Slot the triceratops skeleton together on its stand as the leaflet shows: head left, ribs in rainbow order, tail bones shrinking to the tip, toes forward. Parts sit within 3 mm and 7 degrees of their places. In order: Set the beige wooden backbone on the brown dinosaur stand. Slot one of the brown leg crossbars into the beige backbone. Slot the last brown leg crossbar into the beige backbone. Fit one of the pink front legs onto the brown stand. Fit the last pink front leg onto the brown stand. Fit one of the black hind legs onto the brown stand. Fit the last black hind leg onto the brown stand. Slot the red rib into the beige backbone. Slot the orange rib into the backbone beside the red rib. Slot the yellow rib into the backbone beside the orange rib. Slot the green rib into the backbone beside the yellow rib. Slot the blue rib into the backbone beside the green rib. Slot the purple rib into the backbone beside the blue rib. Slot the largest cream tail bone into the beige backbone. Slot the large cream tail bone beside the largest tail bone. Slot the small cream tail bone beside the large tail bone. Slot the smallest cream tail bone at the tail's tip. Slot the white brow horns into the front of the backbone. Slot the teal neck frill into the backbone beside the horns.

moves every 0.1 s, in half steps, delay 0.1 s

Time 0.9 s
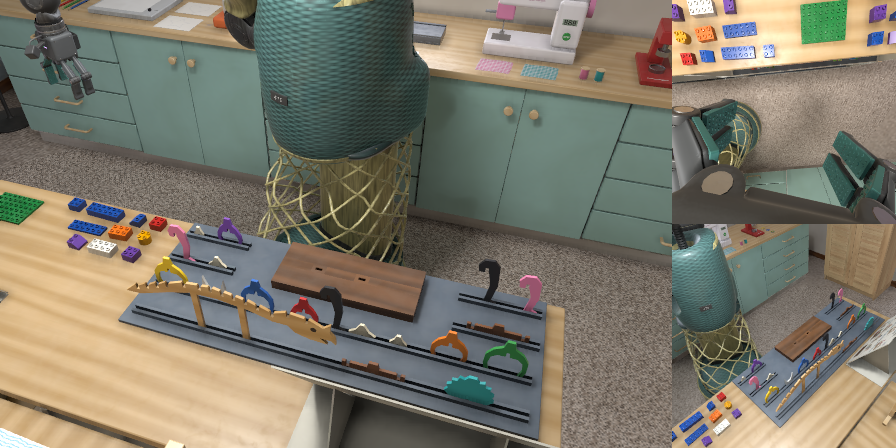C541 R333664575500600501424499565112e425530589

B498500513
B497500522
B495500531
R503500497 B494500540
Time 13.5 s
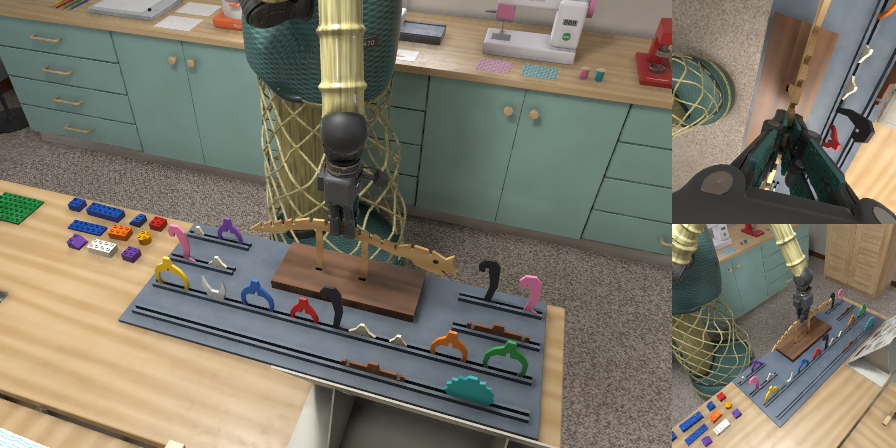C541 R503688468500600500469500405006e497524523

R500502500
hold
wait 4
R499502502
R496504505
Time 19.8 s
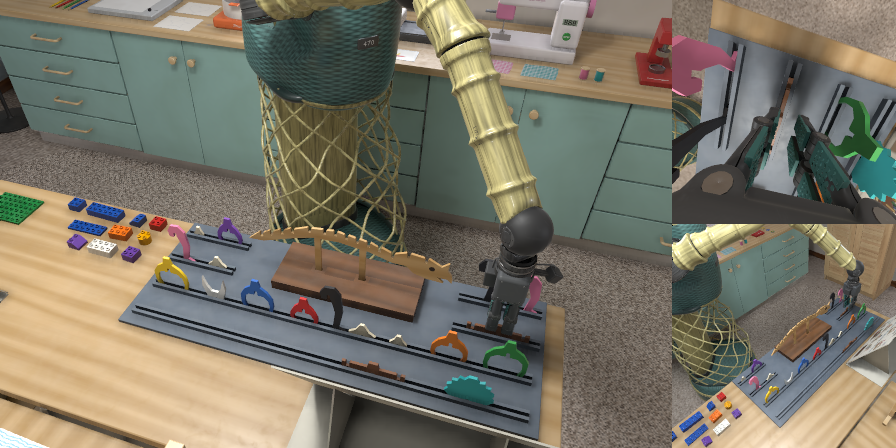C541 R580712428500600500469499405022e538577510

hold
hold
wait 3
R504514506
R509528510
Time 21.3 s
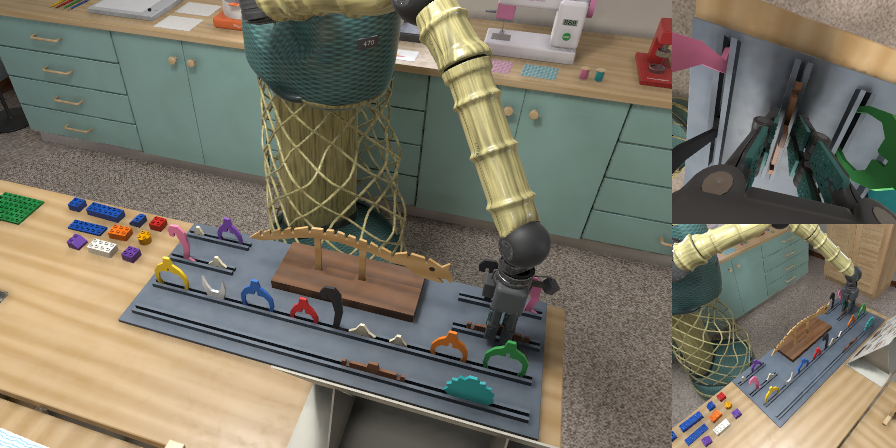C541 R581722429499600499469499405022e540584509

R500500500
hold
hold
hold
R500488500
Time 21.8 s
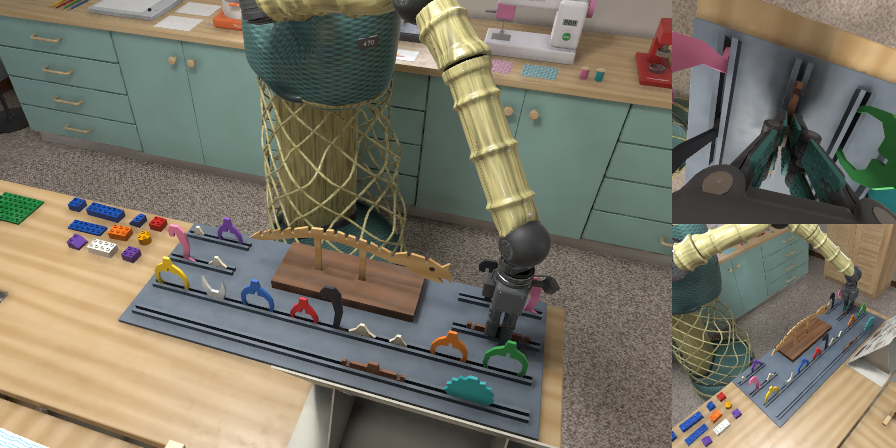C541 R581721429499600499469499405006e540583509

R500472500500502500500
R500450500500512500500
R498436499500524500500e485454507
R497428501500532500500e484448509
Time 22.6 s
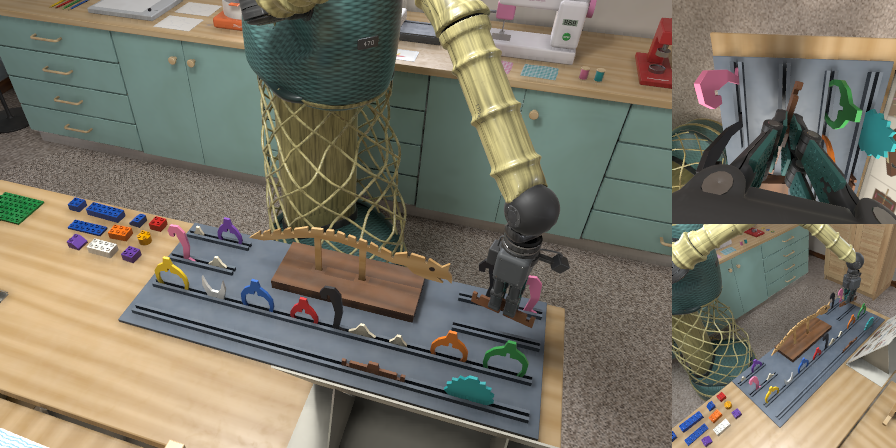C541 R579699430499600499440499420006e535565514

R468444521500538500500e477440518
R458454524502538501500e476442519
R452462528502540501500
R449470531502540501500
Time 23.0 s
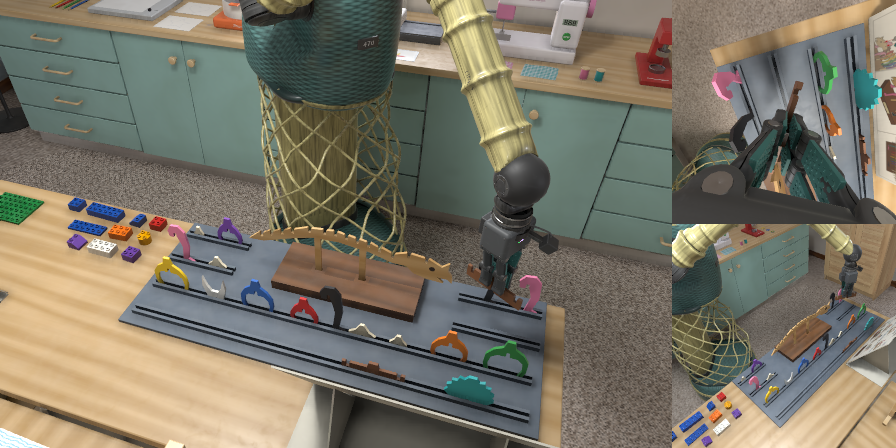C541 R571688434499600500419499441006e531552519

R447476532502538501500
R445480532502538501500e475456517
R443484531502538501500e472456514
R442486533501538503500e481462519
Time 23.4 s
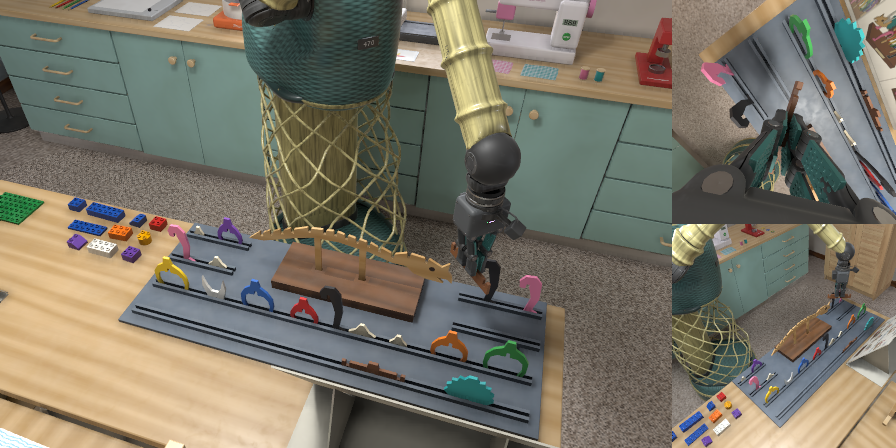C541 R560683441500600500406500467006e527542524

R443488536501538503500e492466525
R443490536502538501500e495470526
R444492534502538501500e496474524
R442496533502538501500
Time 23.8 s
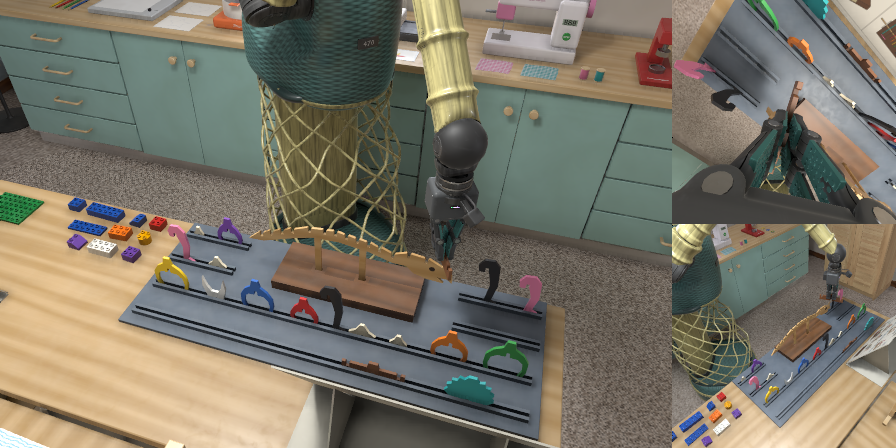C541 R547681449500600501400500495006e525535529

R442498533499538502500
R442502535499538502500
R444512534502534501500
R456526525502524501500
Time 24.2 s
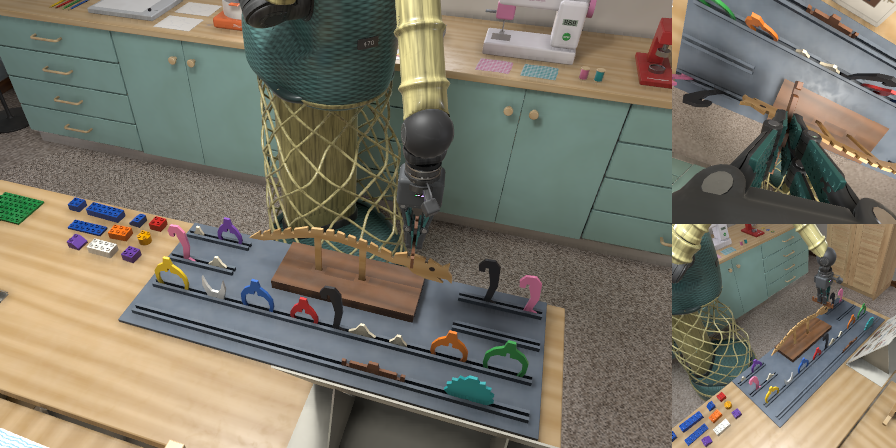C541 R536681455499600500402499521006e524532532

R469538517
R486534510500504500500
R496520505
R499510502
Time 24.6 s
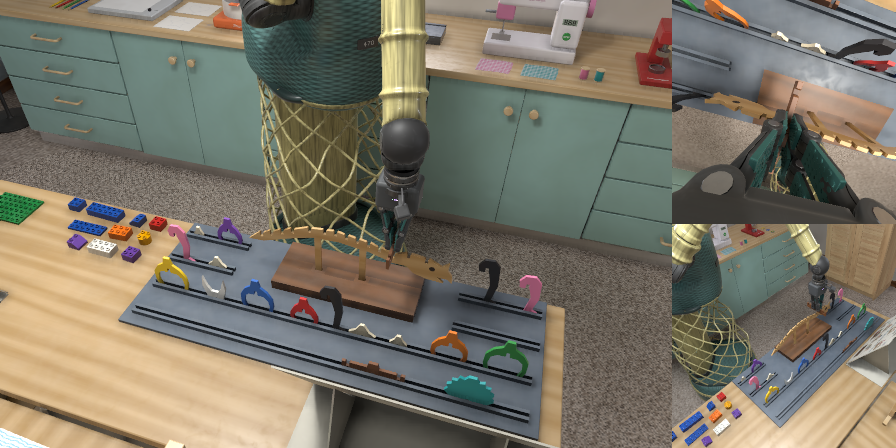C541 R529687459499600501405499532006e522532530

hold
hold
hold
hold
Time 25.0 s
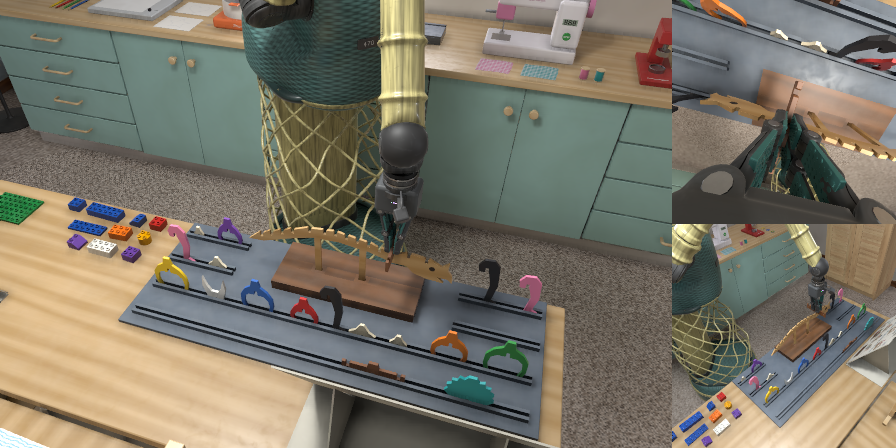C541 R529689459500600501405499532006e522533529

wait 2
R500502500499498502500
R497506501499498504500
R499510502499498504500
R500510500
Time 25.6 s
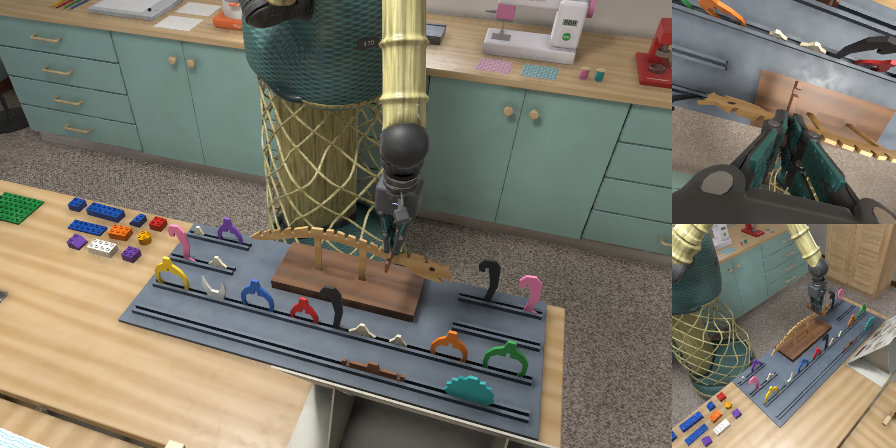C541 R528690459498600500405498531006e523534529

R500508500
R500508500
R502510501
R502510501
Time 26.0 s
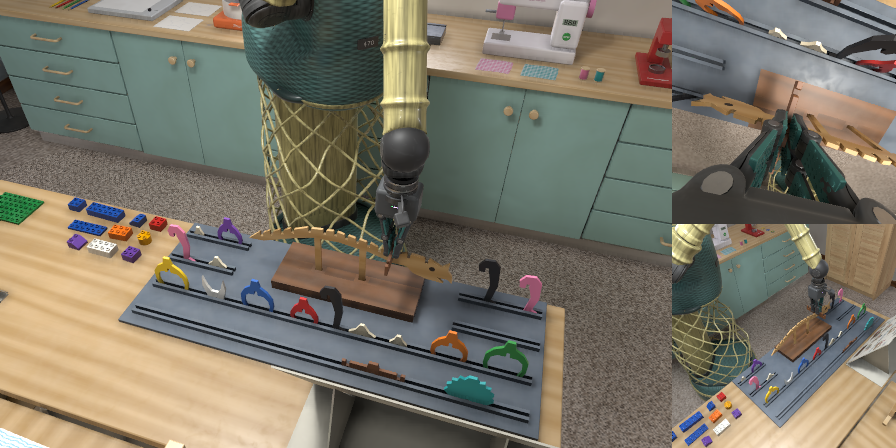C541 R529692459497600500405497531006e524535528

R499510502
R499508502
R500508500
R500508500
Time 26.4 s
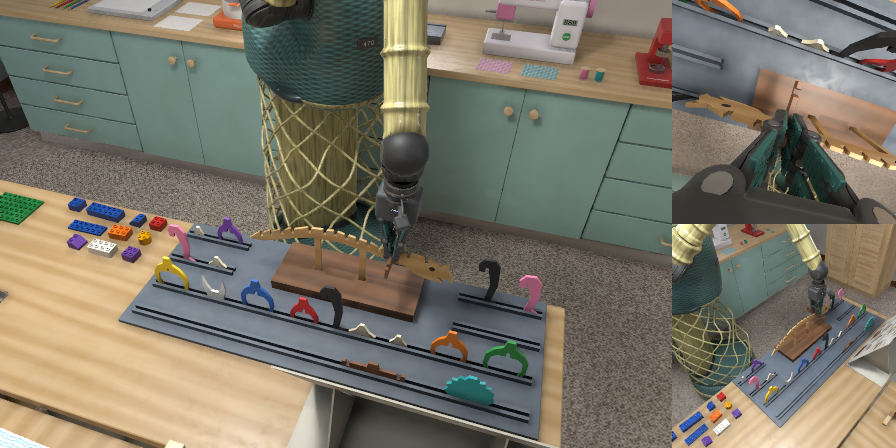C541 R529694459497600500405497531006e525537527

R500510500
R500510500
R500506500
hold
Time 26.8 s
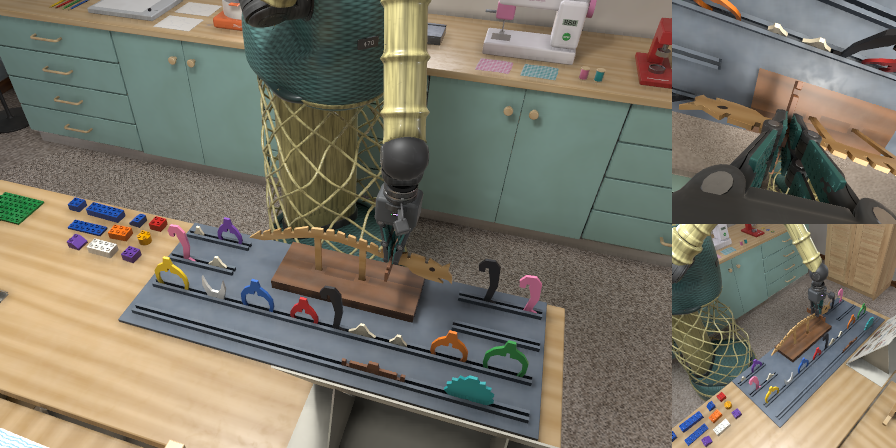C541 R529696459497600500405497531006e525538526

hold
R500500500500500500510
R500500500500500500506
hold
hold
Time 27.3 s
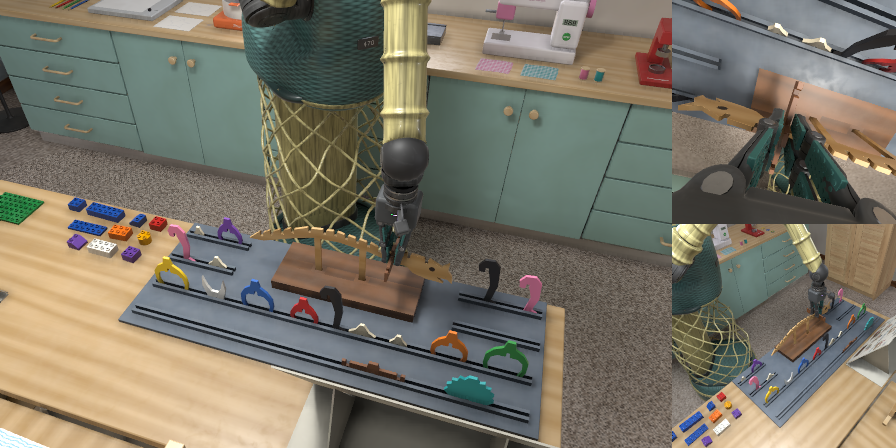C541 R529696459497600500405497531016e525538526

hold
R500488500
R502474501
R502454501
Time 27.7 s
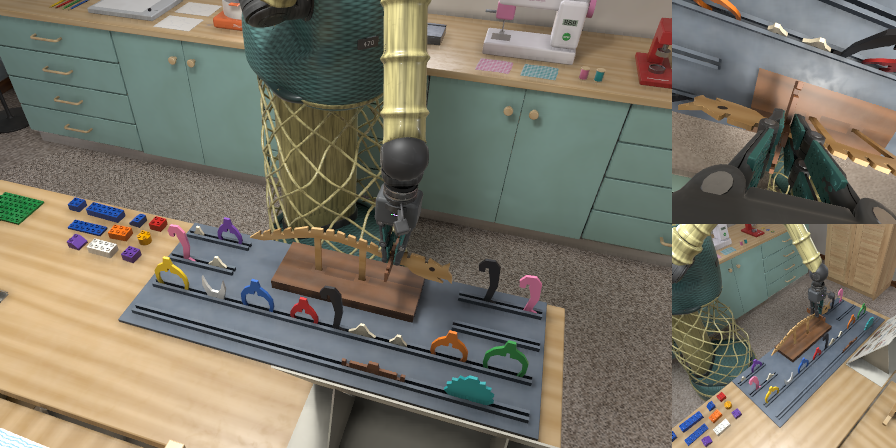C541 R529695459497600500405497531012e524536527

R500442500500498500500
R499448491500492500500
R496464480500482500500
R493486464500474500500e482500485
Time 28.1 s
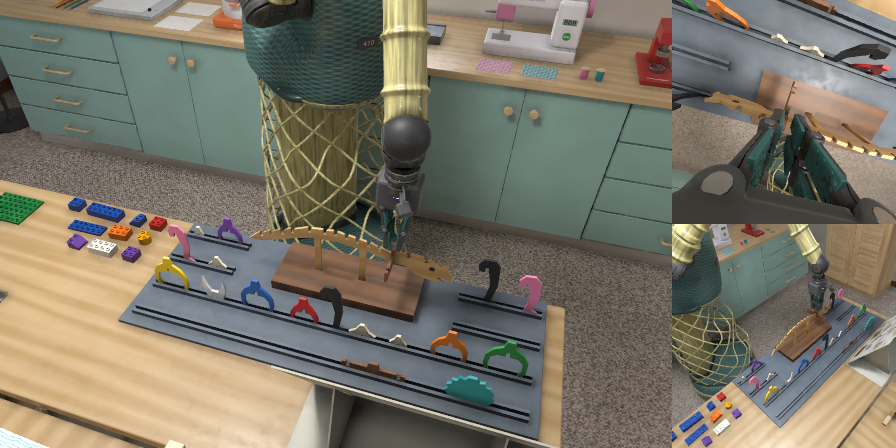C541 R529685459498600500404498528012e523531531

R488504454500468500500
R487512451500464500500
R488514454498464499500
R488516456498464499500
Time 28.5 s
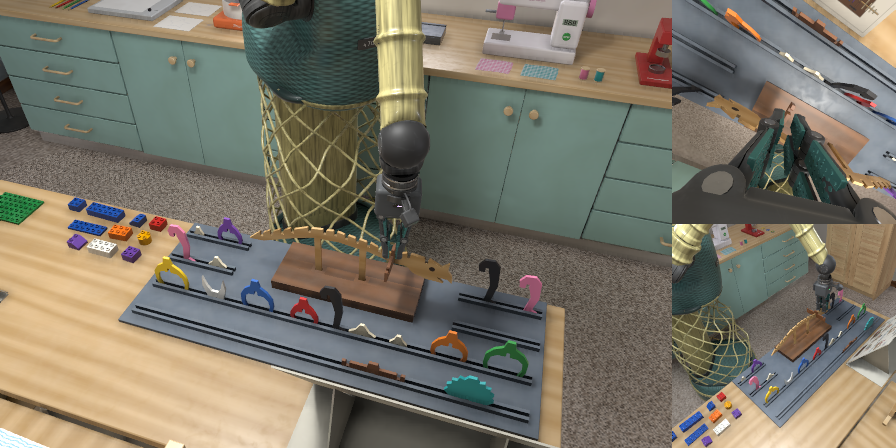C541 R527684450498600500400498506012e517533525

R490516456498464499500
R490520454500464500500
R488520454500464500510
R488518454498464499500
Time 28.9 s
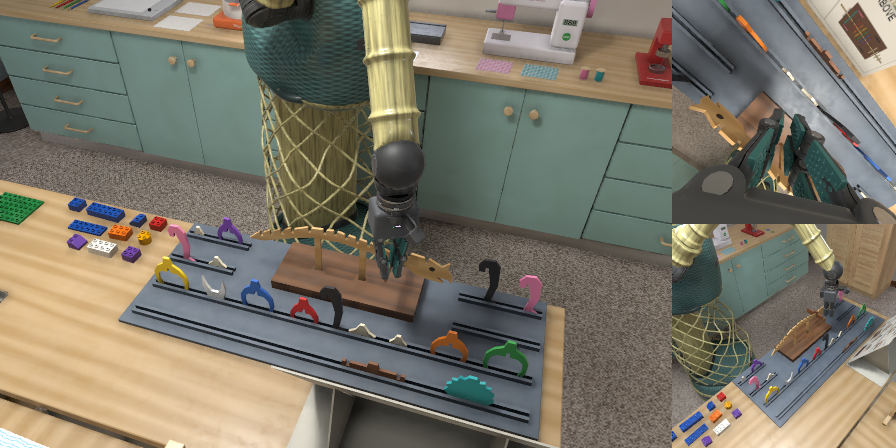C541 R524689438498600499403498475012e508539513

R490518456499464497500
R490520456499464497500
R488522456498464499500
R490520456498464499500
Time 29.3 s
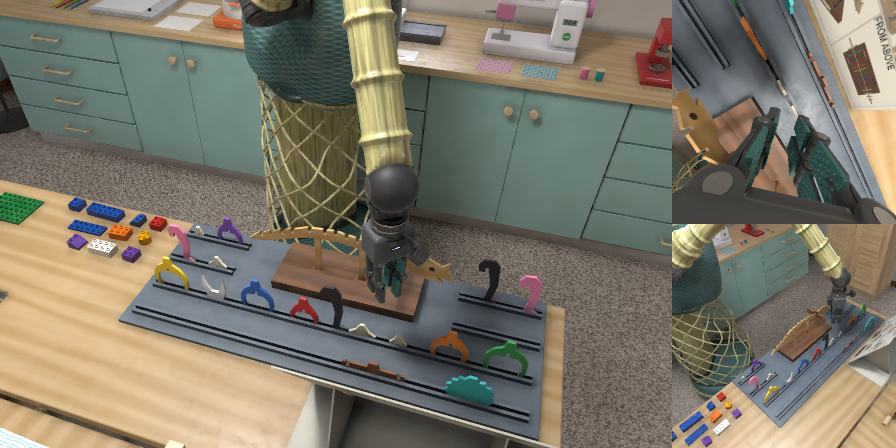C541 R521693429499600499414499450022e500545504

R491520457498464499500
R490522456498464499500
R487524458500464500500
R489524458500464500500
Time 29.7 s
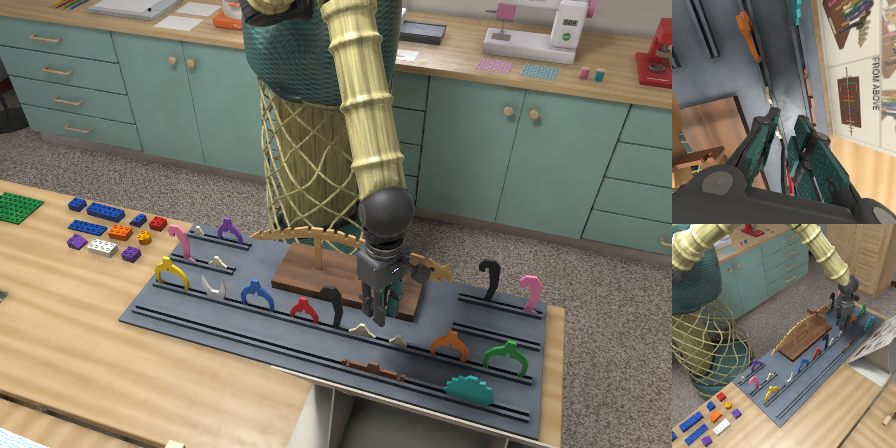C541 R519698419500600499431499428022e493553497

R491526459499464497500
R490530461499464497500
R491534465500466500500
R494538475500468500500
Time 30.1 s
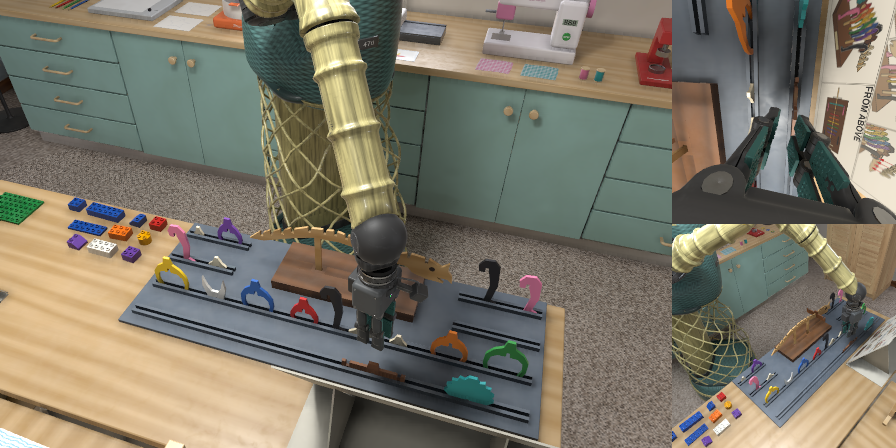C541 R517704410501600499453500412022e486562489

R499540485498472499500
R496532492498482499500
R499518497498492499500
R502508501
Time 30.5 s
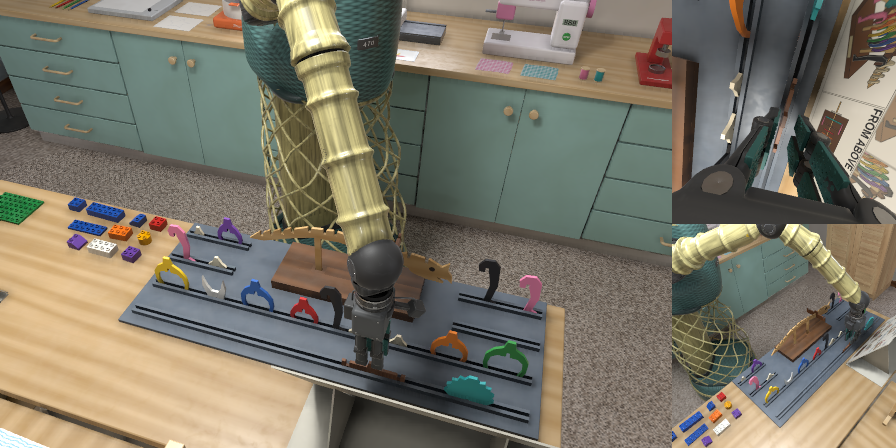C541 R516712407501600500469500405022e484569486

R502504501
R502500501
hold
hold
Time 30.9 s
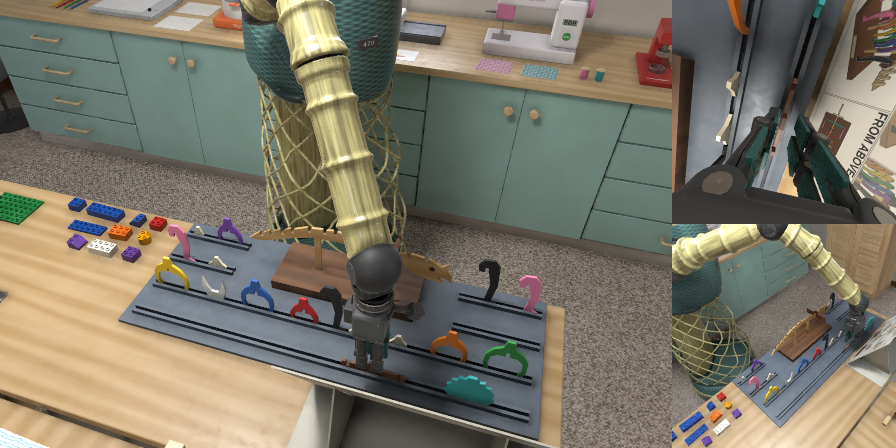C541 R516713407501600499469499405022e484569486

R504512501
R506526502501500503500
R506536502
R504534501
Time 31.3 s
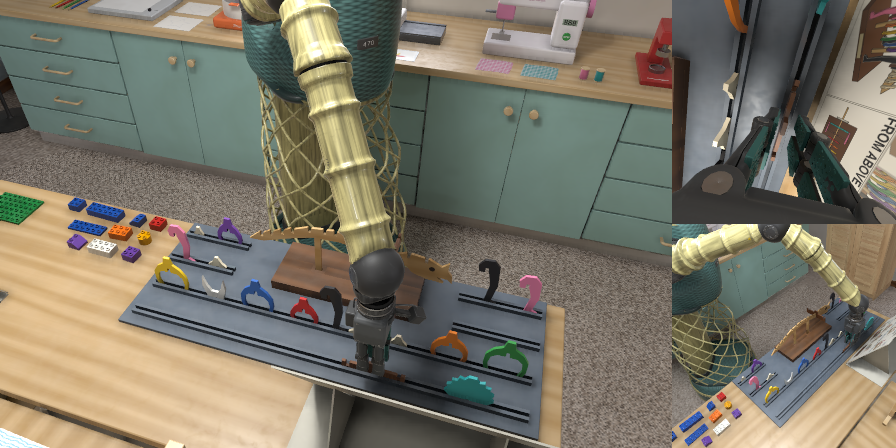C541 R517718407500600500469500405022e486573485

R502524501
R499512502
hold
hold
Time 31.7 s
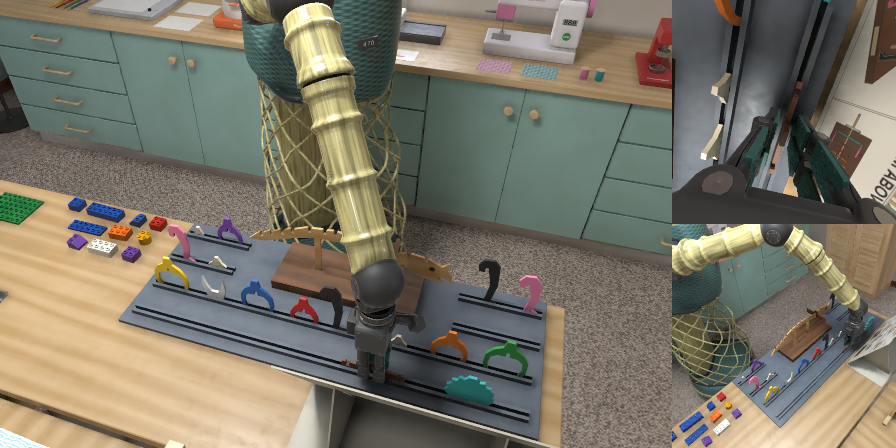C541 R517721407500600500469500405022e486575484

R500500500500500500478
hold
hold
hold
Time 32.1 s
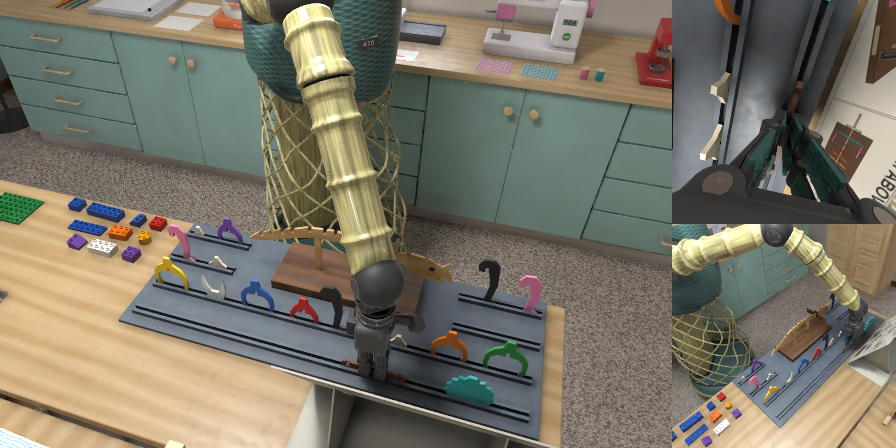C541 R517722407500600500470500405006e486576484

hold
hold
R500486500
R499470502500502500500
R499448502500512500500
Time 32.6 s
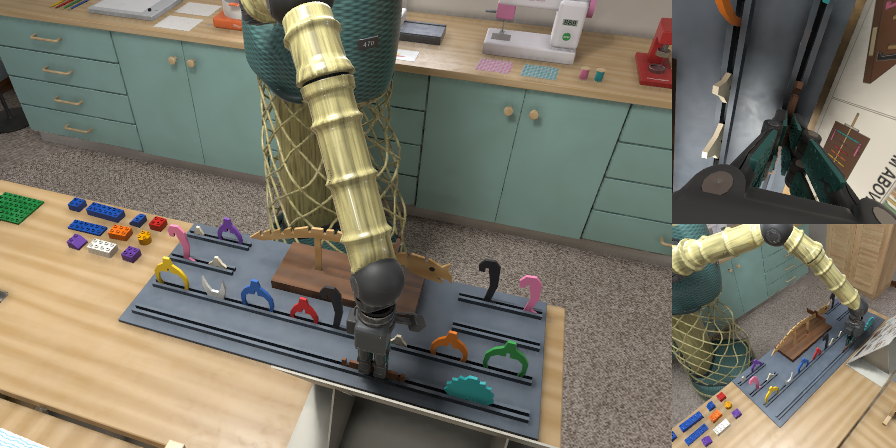C541 R517720407500600500469500405006e486575484

R499430502500522500500
R499420504502530501500
R497420509502536501500
R492424518502538501500e519438536
